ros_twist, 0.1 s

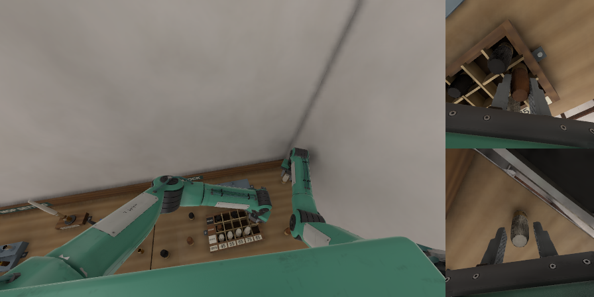R 603 -466 68, 0 1 -100, -63 -77 -1, 42. L 380 -198 75, 0 1 -100, -64 -77 0, 26. Base. Head -6 47. Camera 135 -12 882, 68 -7 -73, -11 -99 0

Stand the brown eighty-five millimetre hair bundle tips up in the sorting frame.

right_twist: {linear: {x: 0.002, y: 0.001, z: -0.013}, angular: {x: 0.01, y: 0.02, z: -0.06}}
right_gripper: {position: 0.042}
left_twist: {linear: {x: -0.001, y: 0.000, z: -0.016}, angular: {x: 0.00, y: 0.00, z: 0.00}}
left_gripper: {position: 0.000}
cmd_vel: {linear: {x: 0.000, y: 0.000}, angular: {z: 0.00}}
head: {pan: 0.00, tilt: 0.00}
